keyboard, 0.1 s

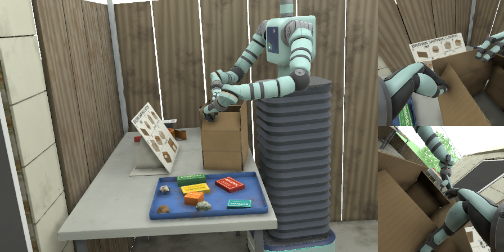R 107 403 1851, -9 91 -39, -19 -40 -90, 81, tips 13 -29 92, 18 106 93, 3 106 94. L 71 419 1704, 12 79 60, 98 0 -21, 0, tips 11 -36 104, 17 -40 105, 4 -40 104. Base. Camera 660, -2 25 97, 100 8 0

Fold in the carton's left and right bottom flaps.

R> a1 f6 s5 i1 L> d1 f6 w6 thumb -1 2 1 index 0 -2 1 middle 0 -1 1
